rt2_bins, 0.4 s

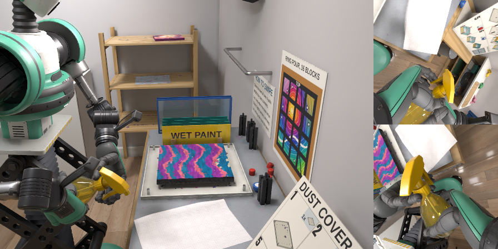R 185 -286 169, -31 93 -19, 38 -6 -92, 78, tips 16 -1 126, 21 92 127, 4 93 126, -12 95 122, -28 92 108. L 269 -307 192, -18 -98 -3, -40 4 91, 50, tips 17 -15 125, 20 -79 125, 4 -81 125, -12 -74 122, -28 -76 109. Base. Camera 443 -943 613, 4 92 -39, 100 -5 -2

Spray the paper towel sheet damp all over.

0 116 152 130 143 128 130 86 128 128 128 128 128 128 128 128 128 128 128 128 128 128 128 116 151 129 143 128 131 114 128 135 128 128 122 128 128 123 128 128 121 128 128 121 128 128 128 128
